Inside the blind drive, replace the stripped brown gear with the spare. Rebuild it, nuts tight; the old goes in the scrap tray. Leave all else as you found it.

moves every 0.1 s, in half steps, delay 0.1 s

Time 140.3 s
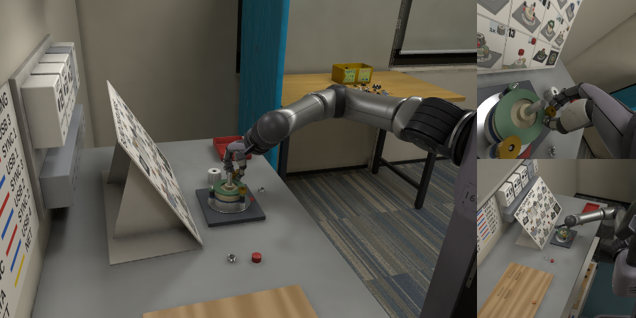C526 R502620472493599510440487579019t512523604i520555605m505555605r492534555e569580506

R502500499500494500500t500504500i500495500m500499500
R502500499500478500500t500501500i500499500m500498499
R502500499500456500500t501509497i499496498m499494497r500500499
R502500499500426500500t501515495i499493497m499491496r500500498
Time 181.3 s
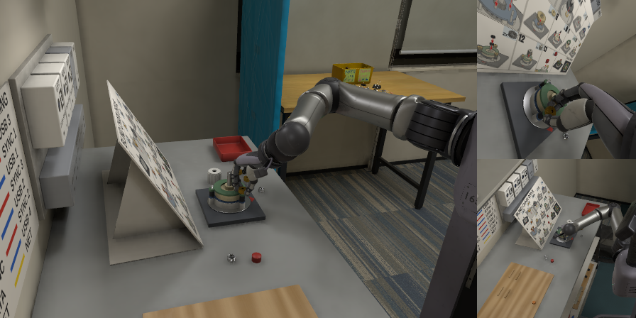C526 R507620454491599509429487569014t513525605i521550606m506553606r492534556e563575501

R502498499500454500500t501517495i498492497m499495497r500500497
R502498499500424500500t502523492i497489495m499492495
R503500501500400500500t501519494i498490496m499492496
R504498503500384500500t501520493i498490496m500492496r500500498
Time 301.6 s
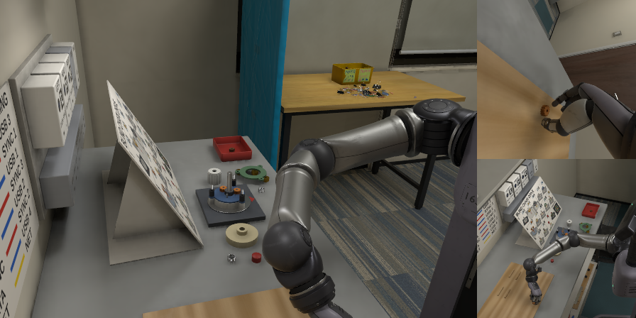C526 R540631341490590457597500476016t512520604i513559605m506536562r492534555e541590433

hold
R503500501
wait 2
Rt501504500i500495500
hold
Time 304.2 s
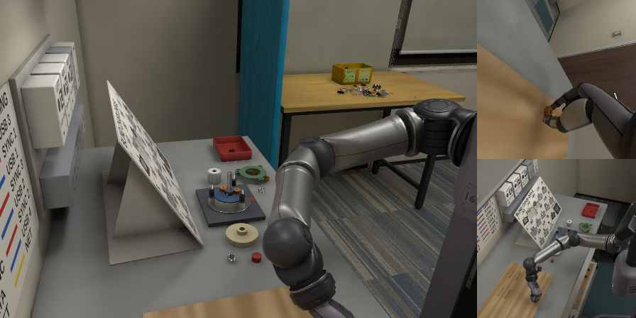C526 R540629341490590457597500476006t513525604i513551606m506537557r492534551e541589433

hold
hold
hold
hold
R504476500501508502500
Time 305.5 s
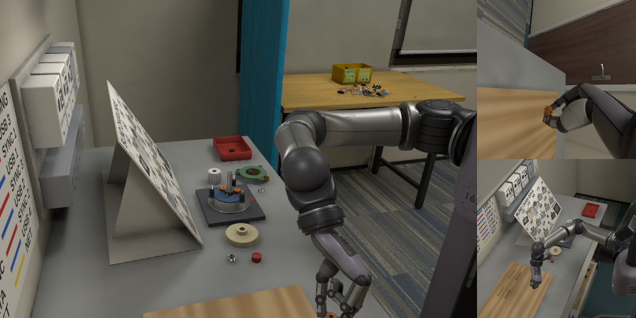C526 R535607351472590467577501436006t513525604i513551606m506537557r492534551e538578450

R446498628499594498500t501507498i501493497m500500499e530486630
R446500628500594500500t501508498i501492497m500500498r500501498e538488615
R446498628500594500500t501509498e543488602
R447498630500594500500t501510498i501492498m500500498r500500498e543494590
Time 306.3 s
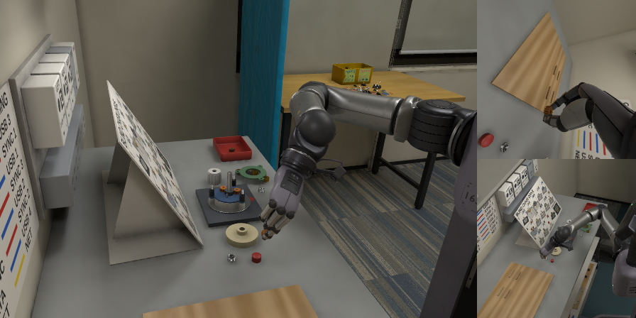C526 R516606397457590510476500403005t513526605i513551606m506537554r492536548e551574488

R455498624502600499500
R458498625502600499500
R457500627503600501500
R457498627501600502500
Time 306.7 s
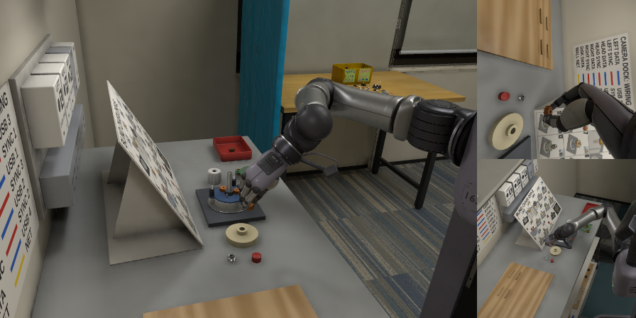C526 R508606420471590532426500433006t513526605i514551606m506538553r492536547e556573494

R457498627503598501500
R461500623502594499500
R464500615502588499500
R469502594500574500500
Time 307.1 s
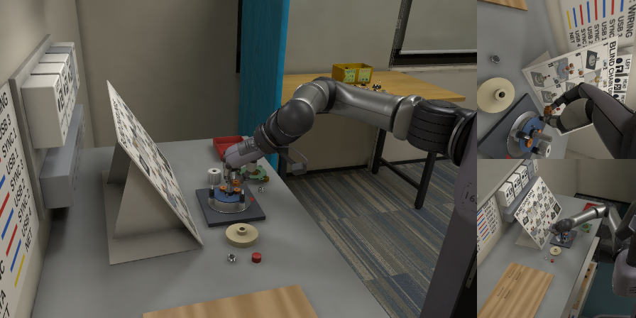C526 R501606442493590543401499485006t513526605i514550606m506538553r492536547e558573496

R478508572502558499500
R488522542502534499500
R494536519t500506498i500493498
R498546505t500504499i500495499m500500501r500500502
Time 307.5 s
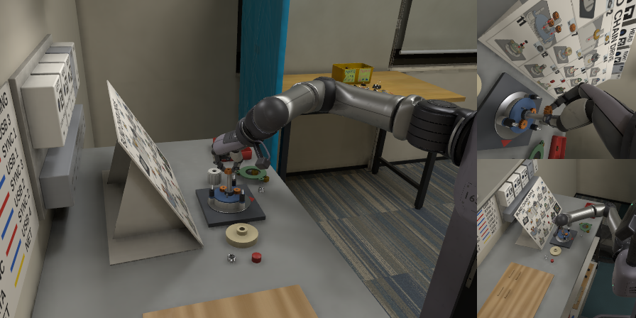C526 R498608456509590543403500522006t513526605i514550606m506538553r492536547e557573496

R502548499m500499502r500499503
R502548499t501505499m500499503
R502542499i501495498
R501528497
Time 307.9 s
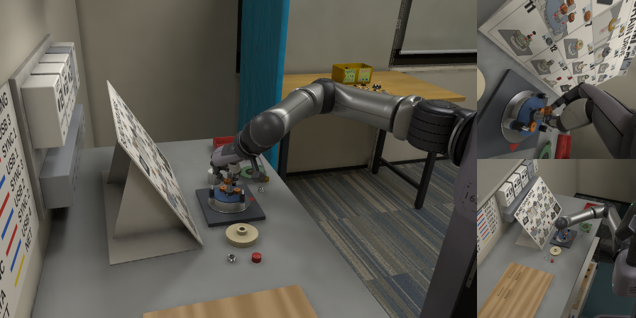C526 R497616457510590543403500524006t513525605i513551606m506537555r492535549e557574496

hold
hold
hold
R502498499
hold
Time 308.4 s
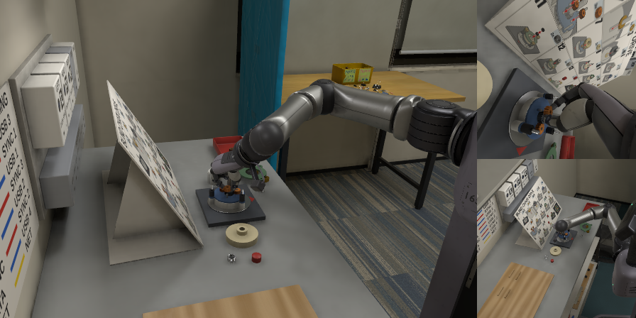C526 R497620457510590543403500524006t513525605i513551605m506537556r492535550e557575496

R502500499501502502500
R500504500502502504500
R500510500
R502512499502500504500
R502512499
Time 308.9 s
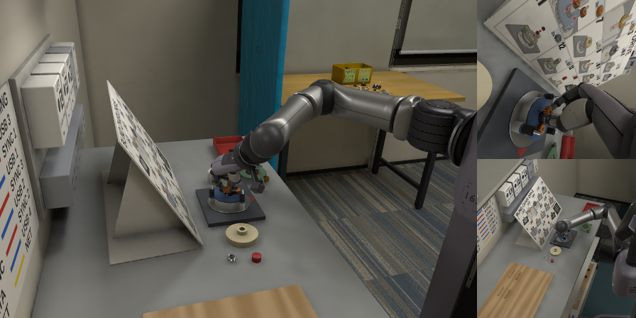C526 R497621457509590543403498525006t513525605i513551605m506537556r492535550e557575496

R502512499
R502510499
hold
hold
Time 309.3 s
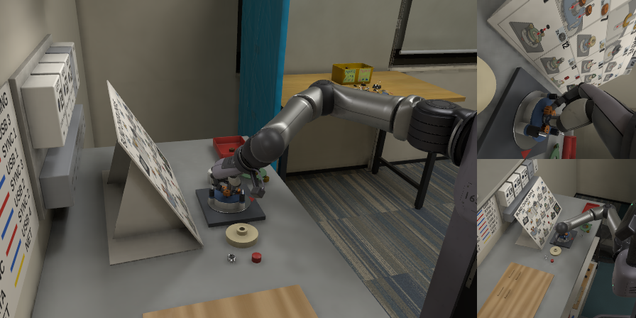C526 R497623457508589544403497524006t513525605i513551605m506537556r492535550e557575496

hold
R501502497
R501504497
R500508500
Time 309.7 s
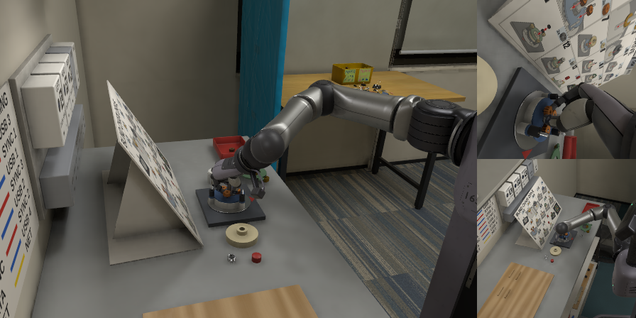C526 R497624457508590544403497524006t513525605i513551605m506537556r492535550e557575496

R500508500
hold
hold
hold
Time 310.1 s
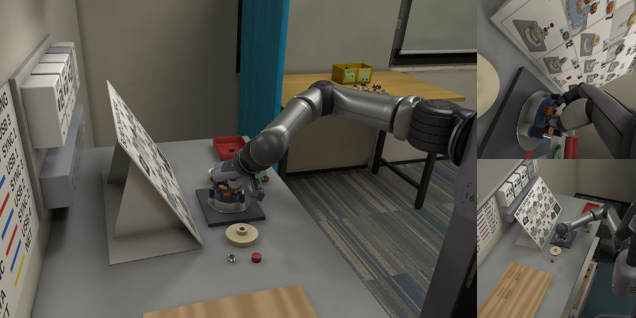C526 R497625457508590544403497524006t513525605i513550605m506537556r492535550e557576496

R502500499502498499500t500504499i500497499m500500501r500500501
Rt500501500i500499500m500500501r500500501
Rt500499500i500501500m500500499r500500499
R502498499500500500500t500498500i500502500m500500499r500500499
Rt500496500i500503500
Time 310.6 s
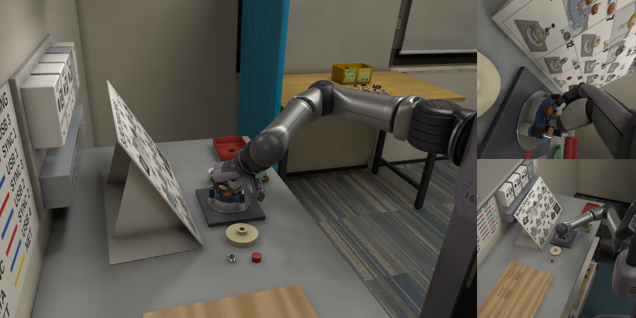C526 R497625457508589544403497524008t513524605i513552606m506537556r492535550e557576496

Rt501495500i500504500
R501488497t500494500i499506500m500500502r500499503
R501476497t500496500i500505500r500499504
R501460497t500499500r500499504
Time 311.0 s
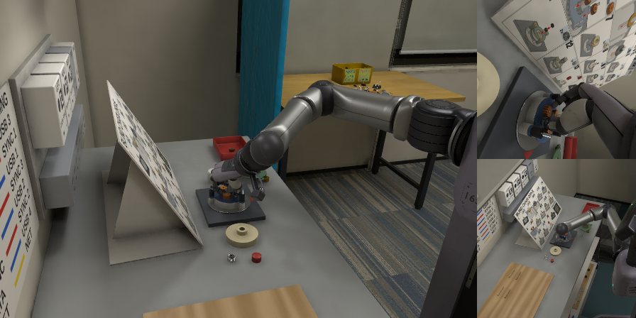C526 R497624457508589544403497524015t513519605i513557606m506537557r492534551e557576496

R502448499m499500502r500500503
R502430499t500501500m499500504r500500502
R502420499
R502424499m500500502r500500501
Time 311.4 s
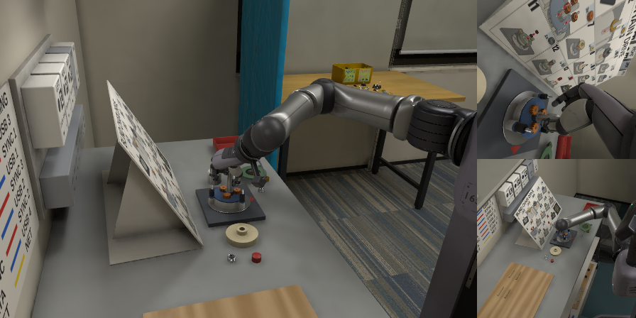C526 R497615457508589544403497524017t513519605i513559606m505536560r492534555e557574496

R500438500500502500500m500500501
R500464500m500500501e496502497
R502482499
hold
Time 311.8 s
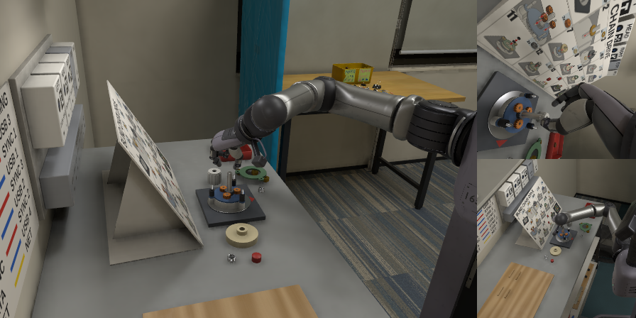C526 R497606457509589544403498524016t513519605i513559606m505536562r492534555e557573496

hold
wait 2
Rt500497501i500505501m500500504
Rt499488501i501514501m499502517
Rt500478500i502523500m499519535
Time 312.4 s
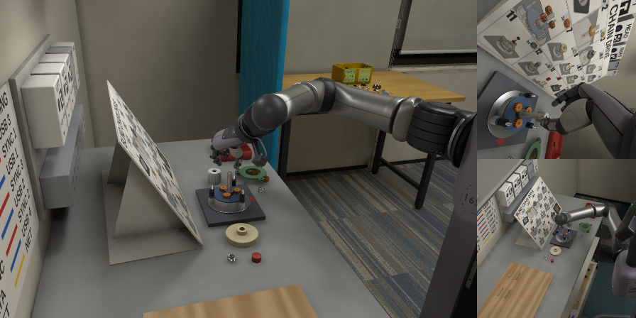C526 R497605457509589544403498524017t513518605i513560606m505536563r492534555e557573496

Rt500475498i504522499m500546538
Rt500481497i503516497m501546525
Ri505508498m501536508
Rt500496499m501517500
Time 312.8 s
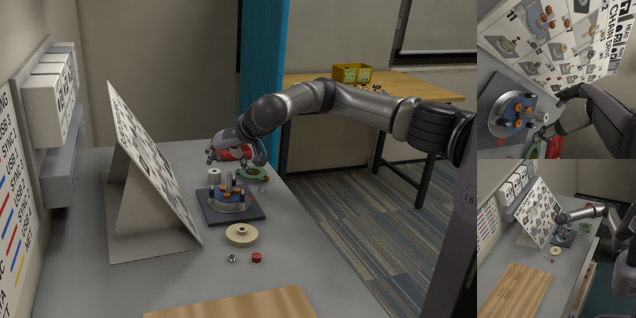C526 R497605457509589544403498524073t513493604i517585605m505573606r492534555e557573496

hold
hold
R506498486496488497500t500504501i500496501m500496499
R511498470491474496500t500512501i500488501m500488499
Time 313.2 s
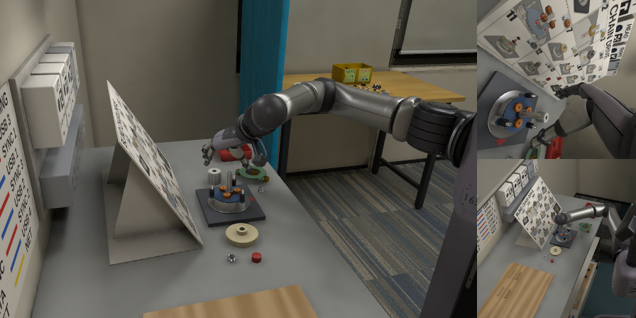C526 R497605457509589544403497524081t512489603i520589604m505590606r492534555e557573496

R520498447484456490500t500512501i500487501m500489500
R528498432478442489500t500513500i500489500m500487500
R533498416474428484500t500511500i500490500m500488501
R536502408469418482500t500511500i500490500m500488500
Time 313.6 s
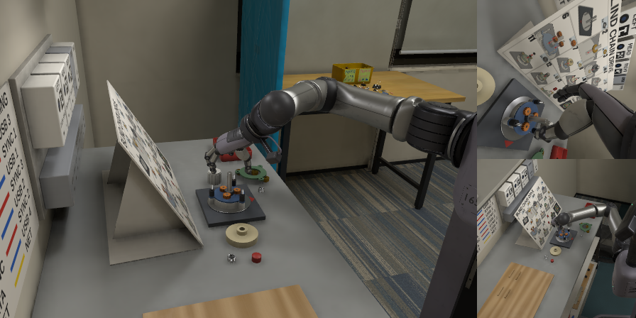C526 R500605450504592538400503503062t513502605i520576606m505577605r492534555e559573498

R534516413466414481500t500505500i500498500m500498500
R532534426464414482500t500503500i500498500m500497500
R523558448464422487500i500499500m500498500
R515574468464434491500t500506499i500495499m500495499r500500498
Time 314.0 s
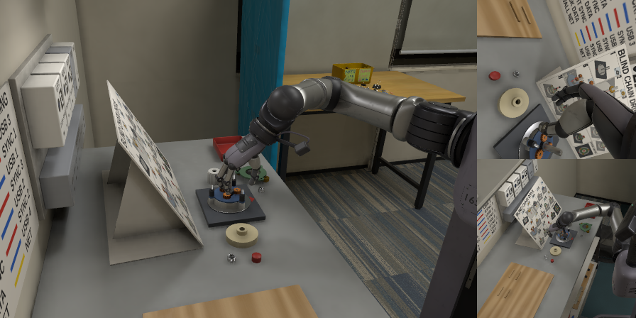C526 R505608434499598521412509454045t513511605i520569606m505569605r492534555e563574501

R506572486470450493500t500501500i500499500m500499500r499500500
R502560495478464496500t500506500i500497500m500497500r500500499
R500536500486480498500t500499500i500500501m500501500r500500501
R500518500i500499500
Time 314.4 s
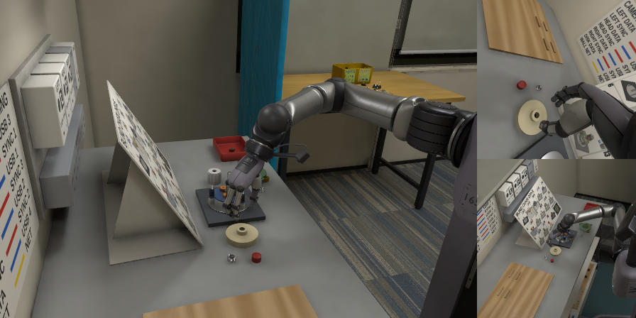C526 R507620430500600503433502426038t513514604i520566605m505565605r491534555e568576505

Ri500501500
hold
hold
R502516499
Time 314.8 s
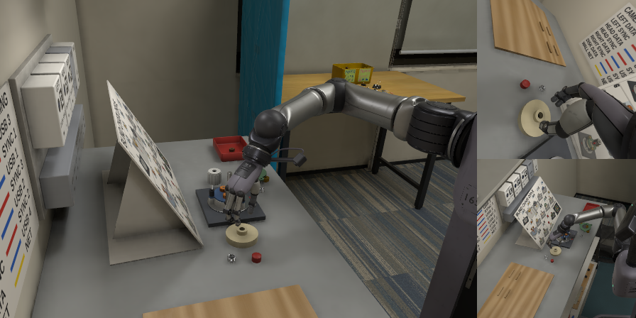C526 R507622430500600500436500423039t513514604i520566606m505566605r492534555e568576506

R502530499
R502538499
R500536500
R500530500
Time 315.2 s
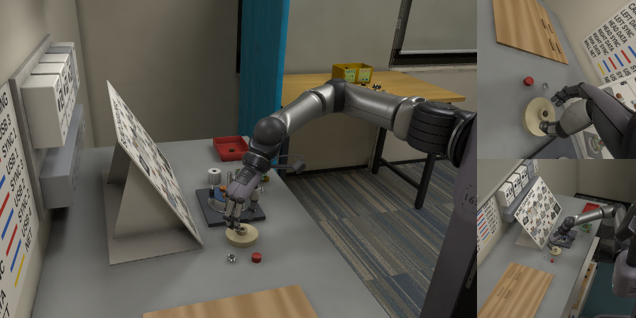C526 R507627430500600500436500423040t513514604i520566606m505566605r492534555e568576506

R502524499
R502516499
hold
hold
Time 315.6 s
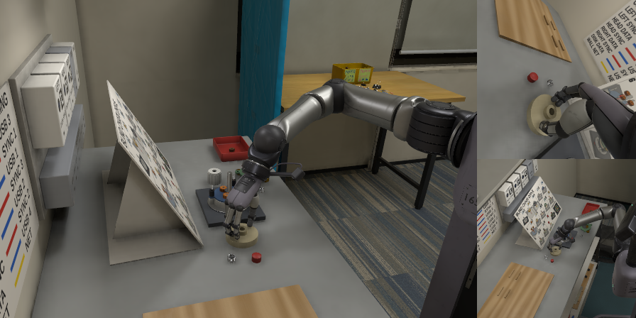C526 R507631430500600500436500423040t513514604i520566606m505566605r492534555e568576505

hold
Rt500505500i500494499m500495500
hold
Ri500495500
Rt500504500i500496500m500495500
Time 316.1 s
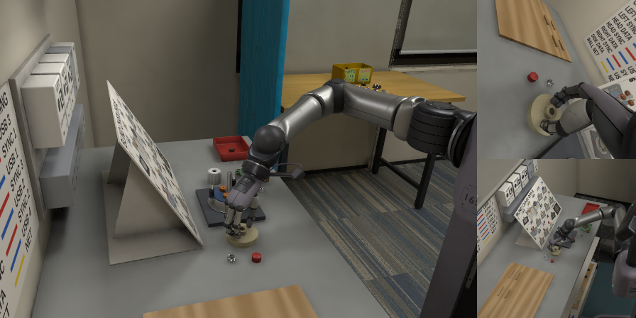C526 R507631430500600500436500423032t513517604i520561605m505562605r492534555e568577505

Ri500496500
Rt500504500i500495500m500495500
Rt500504500i500496500m500495500
Rt500504500i500496500m500495500
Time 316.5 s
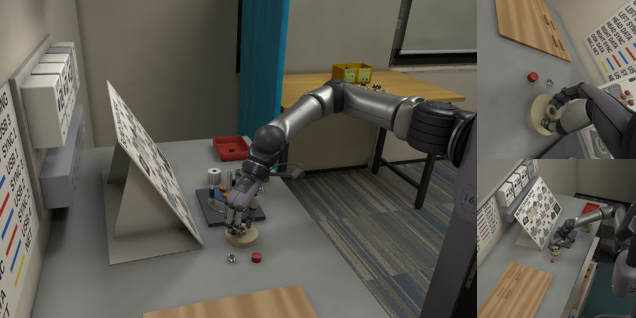C526 R507631430500600500436500423024t513520604i520556605m505557605r492534555e568577505

Rt500504500i500495500m500500501
Rt500504500m500501500
Rt500501500i500499500m500499500
Rt500506499i499498499m500495499r500500499
Rt501510497i499495498m500494498r500500497
Rt501508497i499496498m500496498
Rt501509497i499495498m500496498
Rr500500498
R501494497r500500498
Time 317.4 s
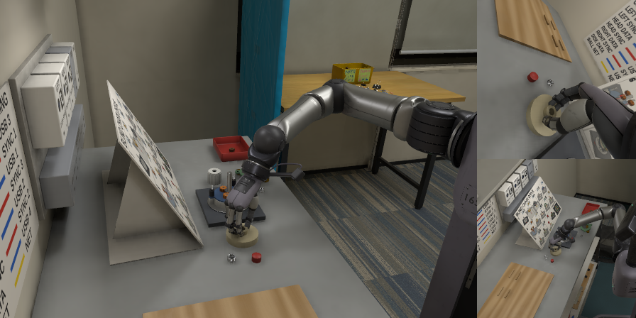C526 R507631430500600500436500423017t513523604i520553605m505553605r492534552e568577505

R501488497t501510498r500500498
R501480497m500495499r500500498
R502476499r500500498
R502472499m499495498r500501498
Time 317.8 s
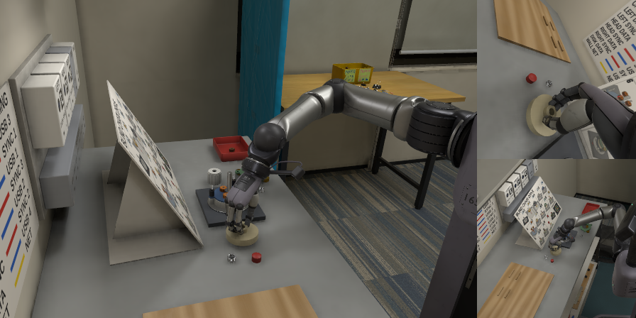C526 R507629430500600500436500423017t513523604i520553605m506553605r492534550e568576505

R501466497t501511497i499495499r500501498
R501468497
Ri499494499m500495498r500501499
Rr500501499
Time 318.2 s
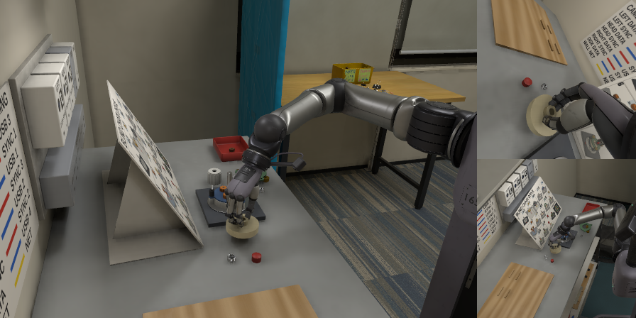C526 R507624430500600500436500423017t513524604i520553605m505553605r492535548e568576506

hold
Rt500512497i499494498
hold
R502486499
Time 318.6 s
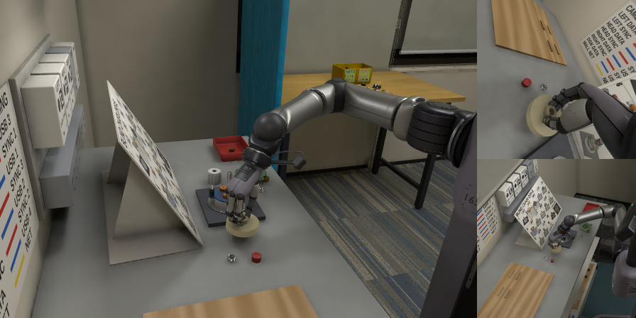C526 R507624430500600500436500423017t513524604i520553605m505553605r492536547e568576506

R502468499500502500500t501513496
R500442500500504500500
R499420503500508500500
R494408519500512500500
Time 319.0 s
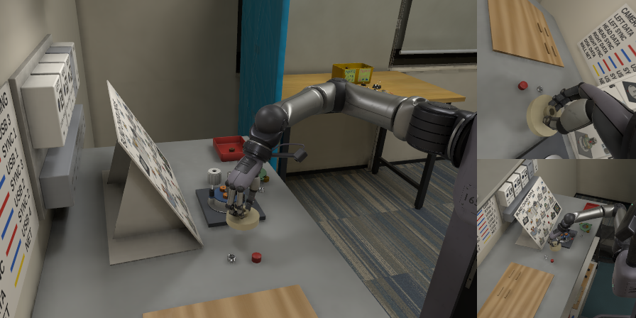C526 R507618430500600500435500424017t512524604i520553605m505553605r492536547e569576506

R489412544499518498500
R481432577499522498500
R475460605497526499500e544502529
R471480620497526499500e549502531
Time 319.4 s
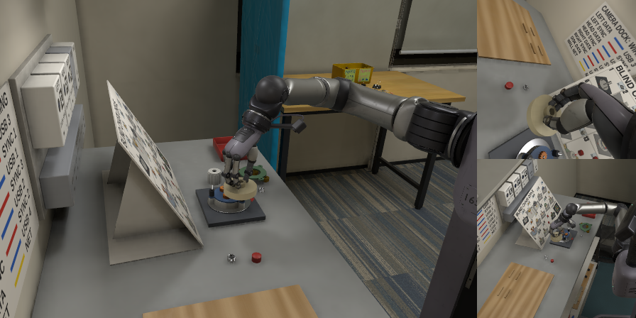C526 R504604439500600499427499432017t512524604i520553605m505553605r492536547e571576507

R472494617497526499500
R476500598499520498500
R483508569500516500500
R490510541500510500500
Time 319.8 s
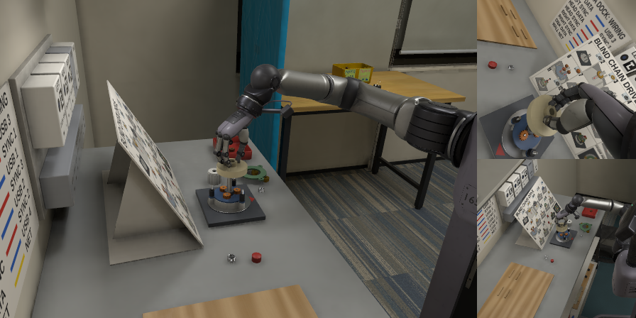C526 R500603458501600497418499443017t512524604i520553605m505553605r492536547e579576511

R497508520
hold
hold
hold
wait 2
